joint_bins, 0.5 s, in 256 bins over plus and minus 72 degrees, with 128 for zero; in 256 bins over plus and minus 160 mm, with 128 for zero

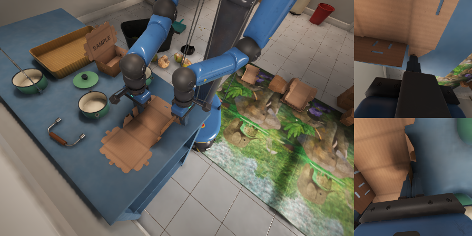R joints -25 23 71 -1 -93 -160, 536 -19 27, 0 0 -100, 7 -100 0, 5. L joints -14 3 95 -9 -100 -74, 449 154 16, -1 17 -99, -100 -7 0, 0. Torso joints 704. Base. Camera 768 309 593, -46 -27 -85, -64 76 10

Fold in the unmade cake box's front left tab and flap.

128 129 127 129 127 128 0 139 125 132 141 130 119 0 128 128 128 128
